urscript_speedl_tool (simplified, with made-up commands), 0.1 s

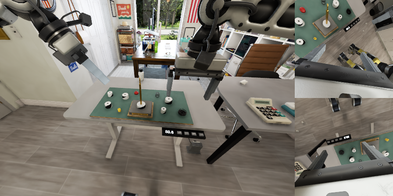R 131 193 255, 0 100 0, -99 0 14, 110. L -151 151 294, 51 86 5, 51 -26 -82, 110. Base. Head 8 40. Camera 482, 0 64 77, 100 0 0

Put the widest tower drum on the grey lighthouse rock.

right: speedl(in_tool([0.000, 0.000, 0.000, 0.00, 0.00, 0.00]), a=5)
right: rq_move(0)
left: speedl(in_tool([-0.048, -0.075, -0.028, 0.39, -0.29, 0.29]), a=5)
left: rq_move(0)
set_base([0.000, 0.000, 0.00])
set_head([0.00, 0.00])
